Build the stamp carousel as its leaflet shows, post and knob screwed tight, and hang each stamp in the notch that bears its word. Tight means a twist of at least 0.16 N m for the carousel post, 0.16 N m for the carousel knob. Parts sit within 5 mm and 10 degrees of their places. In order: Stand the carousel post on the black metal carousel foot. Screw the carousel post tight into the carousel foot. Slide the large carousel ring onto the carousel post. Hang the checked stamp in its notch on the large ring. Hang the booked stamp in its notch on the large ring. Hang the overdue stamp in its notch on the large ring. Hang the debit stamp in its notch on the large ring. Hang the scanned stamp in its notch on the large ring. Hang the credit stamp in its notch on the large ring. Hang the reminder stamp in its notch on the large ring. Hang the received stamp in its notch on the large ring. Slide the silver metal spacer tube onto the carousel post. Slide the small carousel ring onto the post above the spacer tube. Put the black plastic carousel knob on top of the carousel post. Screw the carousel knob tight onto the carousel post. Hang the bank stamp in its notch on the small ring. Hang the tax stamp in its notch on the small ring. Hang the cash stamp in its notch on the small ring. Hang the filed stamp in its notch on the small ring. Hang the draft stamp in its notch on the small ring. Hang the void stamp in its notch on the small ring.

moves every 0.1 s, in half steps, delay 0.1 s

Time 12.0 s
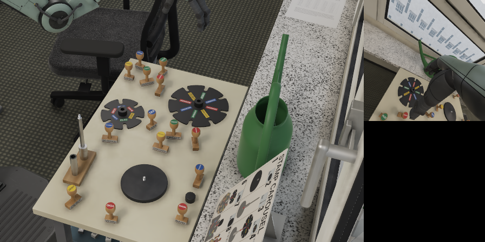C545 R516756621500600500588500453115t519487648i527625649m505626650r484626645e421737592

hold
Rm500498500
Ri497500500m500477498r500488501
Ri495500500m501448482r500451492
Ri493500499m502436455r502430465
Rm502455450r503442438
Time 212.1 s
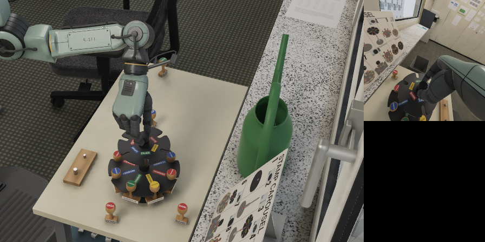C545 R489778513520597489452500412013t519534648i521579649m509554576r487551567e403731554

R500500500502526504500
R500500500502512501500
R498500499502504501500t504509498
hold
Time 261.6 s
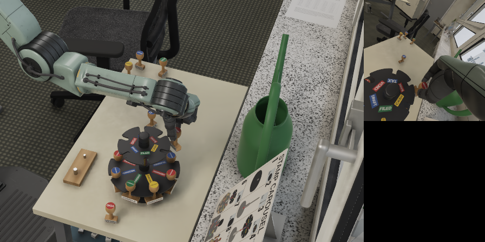C545 R509780523501600500526500596010t519536648i521575650m509554576r487551568e427727528

R481498528
R490498513
R498500503
hold
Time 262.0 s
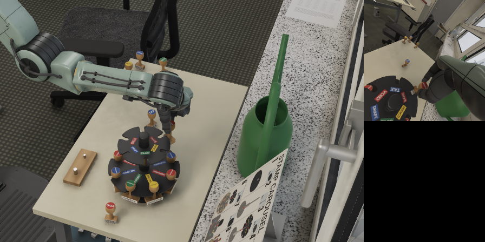C545 R506780526501600500525500597010t519536648i521575650m509554576r487551568e425729530

hold
hold
R492500494
R484502485500502500500
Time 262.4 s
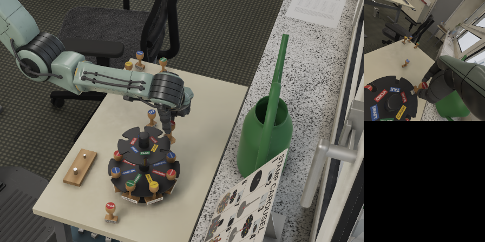C545 R506780526500600500525500597010t519536648i521575650m509554576r487551568e425729530

R479504481500504500500
R478504483499504502500
R480504484
R481506485502502501500
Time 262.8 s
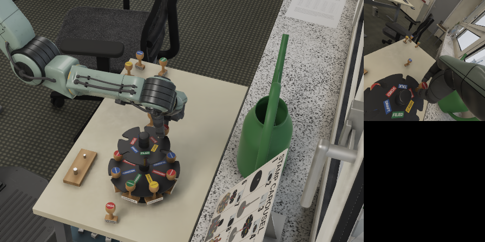C545 R501781522500600500527500596010t519536648i521575650m509554576r487551568e421732529

R489508491
R495510496
R498506499499500502500
hold
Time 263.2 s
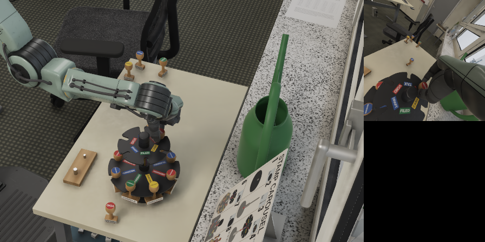C545 R499783521499600500528500596010t519536648i521575650m509554576r487551568e420733528

hold
Rt501504499i501496499
Rt500501500i500499500
Rt500499500i500501500
R500496500
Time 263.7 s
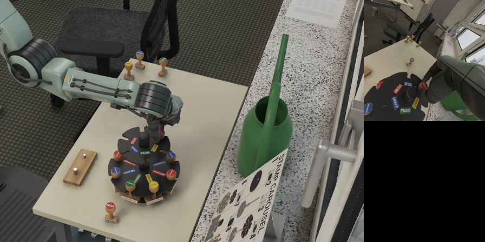C545 R499783521499600500528500596011t519535649i521576650m509554576r487551568e420733528

R500484500t500499500i500501500
R500472500500500497500t500499500i500501500
R499468504t500495500i499505500m500500501r500499501
R497472513500498500500t500492500i499509500m500498505r500498506
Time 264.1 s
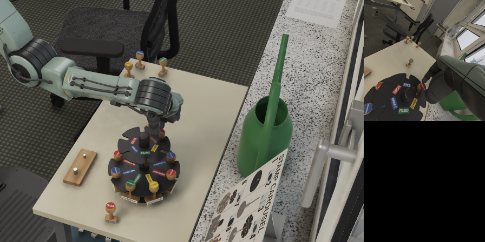C545 R499778521501600500528500596013t519534648i521578650m509554576r487551568e420733529

R493482538502494501500t500491500i499509500m500496507r500497508
R489494563502490501500m499498509r500498508
R487512581500484500500m499500508r500500506
R488530590500480500500m500502506
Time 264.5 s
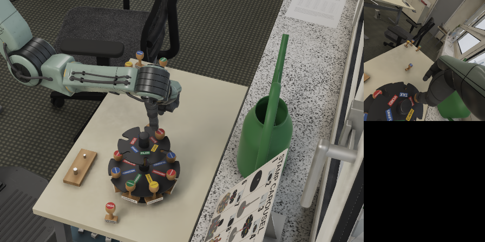C545 R498775531501600500522500598026t519524649i520587650m508551585r487548577e418736535

R488544590500478500500m500501502r500500502
R489552585502478501500m500501502
R490558581502478501500
R490562578500478500500
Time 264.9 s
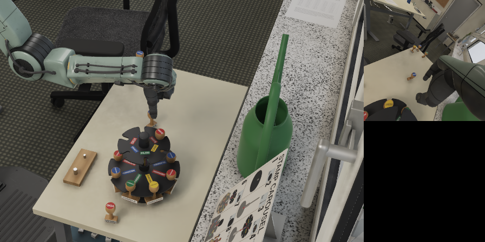C545 R495786551500600500505500600027t519524649i520588650m508552589r487548579e417739543

R489566575500478500500
R491566569501482498500
R494556556501488498500
R495546539
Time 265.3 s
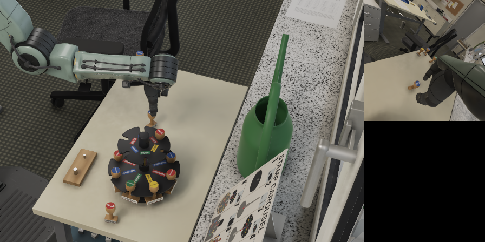C545 R493801567499600500490500599027t519524649i520588650m508552590r487548579e417739550

R498532522501498498500
R499520507
R500508500
hold
